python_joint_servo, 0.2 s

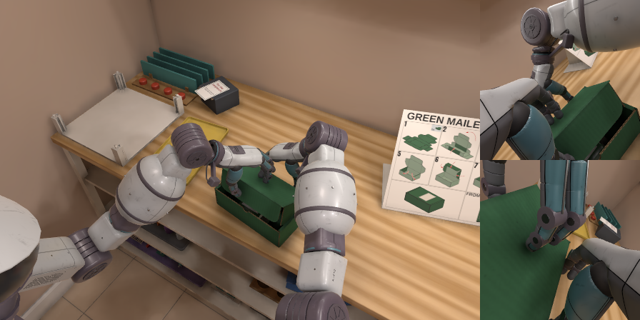R joints 82 11 -39 64 68 -82 -52, 858 31 856, 0 -1 -100, 11 99 -1, 90, tips 21 3 153, 29 113 154, 6 113 154. L joints 56 15 -21 115 24 -90 9, 736 60 932, 13 -6 -99, -91 40 -14, 66, tips 22 -13 153, 30 -100 154, 6 -99 154. Torso joints 438. Base. Camera 171 -375 1770, 53 44 -72, 61 -79 -4
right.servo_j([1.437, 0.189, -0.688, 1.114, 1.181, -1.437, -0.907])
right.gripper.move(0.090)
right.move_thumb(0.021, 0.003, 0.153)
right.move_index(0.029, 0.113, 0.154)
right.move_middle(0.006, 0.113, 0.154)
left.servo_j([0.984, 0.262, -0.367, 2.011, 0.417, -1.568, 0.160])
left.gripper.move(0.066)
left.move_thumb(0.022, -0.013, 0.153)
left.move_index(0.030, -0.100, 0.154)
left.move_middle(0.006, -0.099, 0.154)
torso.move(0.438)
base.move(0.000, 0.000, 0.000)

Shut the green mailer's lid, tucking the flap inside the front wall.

right.servo_j([1.438, 0.189, -0.689, 1.111, 1.181, -1.437, -0.910])
right.move_index(0.030, 0.113, 0.154)
right.move_middle(0.006, 0.114, 0.154)
left.servo_j([0.861, 0.284, -0.347, 2.079, 0.366, -1.366, 0.140])
left.gripper.move(0.050)
left.move_thumb(0.022, -0.021, 0.153)
left.move_index(0.030, -0.096, 0.154)
left.move_middle(0.006, -0.098, 0.154)
